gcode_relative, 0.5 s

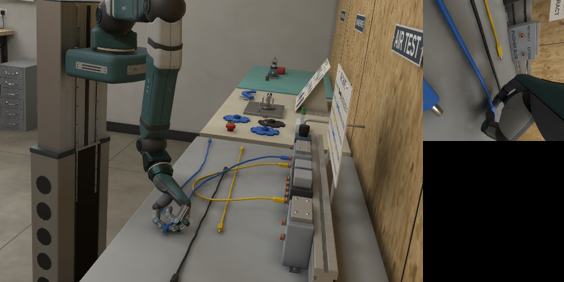R 434 -280 7, 4 -61 -79, 100 9 -2, 0, tips 19 33 107, 19 56 109, 6 40 64. Base. Camera 978 -1271 582, -39 88 -28, 90 43 9

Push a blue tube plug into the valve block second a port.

G91 G1 X15.7 Y37.2 Z76.0 A-2.8 B7.3 C11.4 S0.0
